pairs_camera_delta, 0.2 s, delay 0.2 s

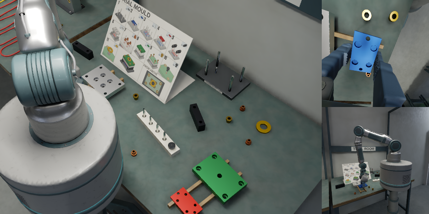R -366 -31 1411, -5 67 74, -73 48 -48, 57. Base. Camera 1156, 0 -62 -79

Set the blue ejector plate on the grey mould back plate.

position x=+87 y=+3 z=-32 rotation rx=-6.3 ry=+5.3 rz=-0.2 grip=-10 | base forward=+0 left=+0 turn_left=+0.0
